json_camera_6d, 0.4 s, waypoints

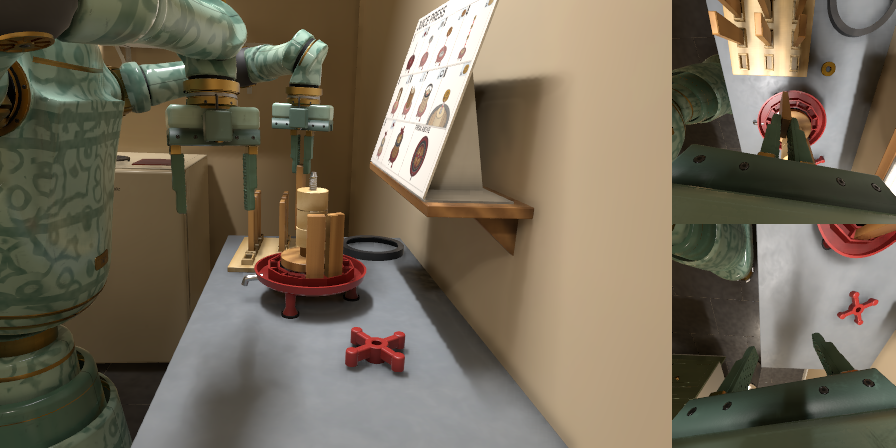R -156 -28 624, 1 99 13, 92 -6 39, 76. L -68 -112 945, -5 97 24, 99 9 -15, 11. Base. Camera 362, 4 -97 -24
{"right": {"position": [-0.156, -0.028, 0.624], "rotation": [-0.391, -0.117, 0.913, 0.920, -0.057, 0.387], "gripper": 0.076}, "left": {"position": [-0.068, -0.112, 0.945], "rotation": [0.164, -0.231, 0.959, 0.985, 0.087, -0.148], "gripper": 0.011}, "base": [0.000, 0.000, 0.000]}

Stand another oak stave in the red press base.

{"right": {"position": [-0.156, -0.028, 0.624], "rotation": [-0.391, -0.118, 0.913, 0.920, -0.057, 0.387], "gripper": 0.076}, "left": {"position": [0.003, -0.105, 0.888], "rotation": [0.295, -0.222, 0.929, 0.955, 0.111, -0.276], "gripper": 0.000}, "base": [0.000, 0.000, 0.000]}
